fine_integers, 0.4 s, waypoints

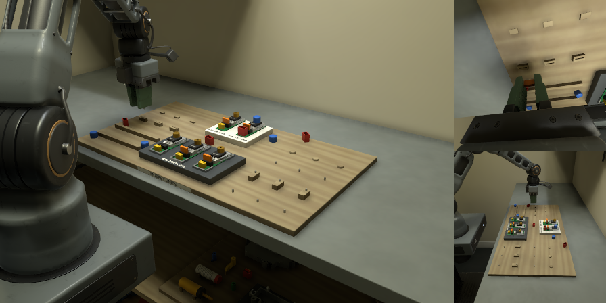R 495 242 71, 1 0 -100, -5 -100 0, 18. Base. Camera -215 -549 426, 72 54 -43, 59 -81 -2
49454,24218,7070,31384,-741,140,1780,0,0,0

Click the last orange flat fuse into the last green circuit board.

41071,11389,7388,31404,-511,154,0,0,0,0
